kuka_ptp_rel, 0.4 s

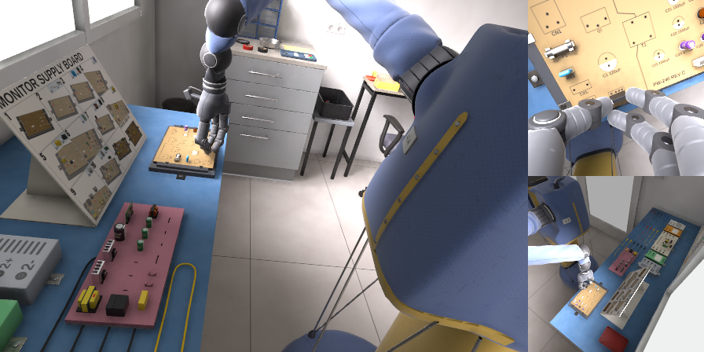R joints 124 43 -128 129 -71 10 -84, 597 -273 59, -1 -10 -99, -29 -95 10, 3, tips 0 -15 176, 15 21 178, -15 1 174. Torso joints 578. Camera 427 577 531, 0 -84 -53, -98 -11 17

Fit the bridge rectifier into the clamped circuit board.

PTP_REL {A1 -0.25, A2 -0.07, A3 -0.11, A4 0.14, A5 0.04, A6 -0.61, A7 -0.04}
GRIP(0.0)
